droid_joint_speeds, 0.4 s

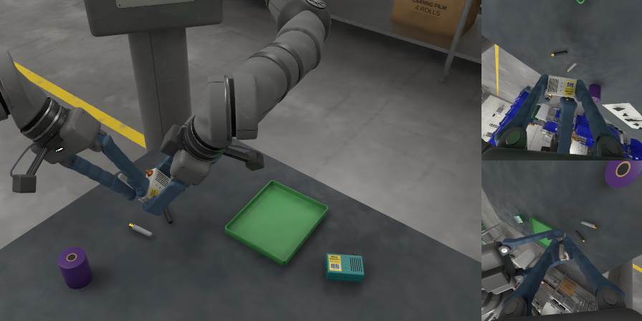R joints 102 43 -112 93 -69 57 45, 584 -106 132, 7 60 -80, -43 -71 -56, 8. L joints 79 4 -71 49 -115 117 76, 573 -67 111, -38 -41 -83, 89 -39 -22, 59. Camera 1153 -84 653, -74 20 -65, 26 97 1

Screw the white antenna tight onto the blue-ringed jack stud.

[0.20, -0.08, -0.32, -0.01, 0.35, -0.16, 2.06, 1.00, 0.00, 0.00, 0.00, 0.00, 0.00, 0.00, 0.00, 0.64]
